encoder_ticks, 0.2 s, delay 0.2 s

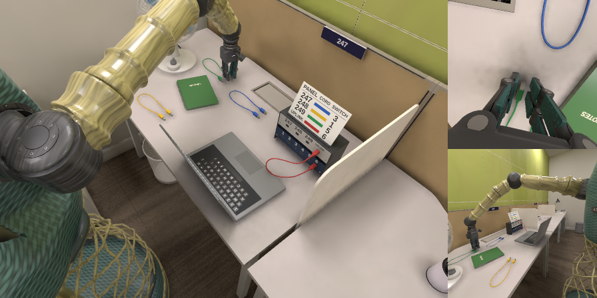R joints 104 12 7 57 -13 -48 -45, 955 -350 33, 0 0 -100, -69 73 0, 24. Torso joints 667. Base. Camera -178 -601 895, 61 15 -78, 25 -97 1
3237,2188,2123,2692,1901,1499,1534,24,667,0,0,2048

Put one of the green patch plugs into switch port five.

3220,2185,2126,2675,1902,1498,1530,24,667,0,0,2048
